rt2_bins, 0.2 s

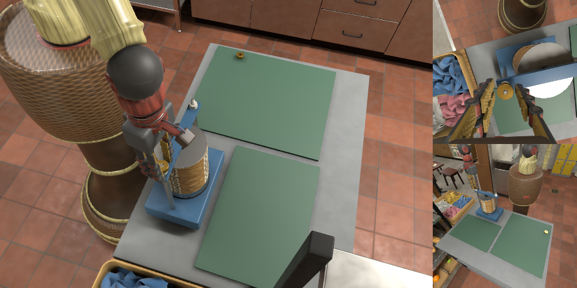R 260 -470 302, 0 0 -100, 60 80 0, 38. Base. Camera 329 -854 959, 7 54 -84, 99 -13 0

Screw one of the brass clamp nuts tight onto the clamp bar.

0 128 128 128 127 129 220 181 128 128 128
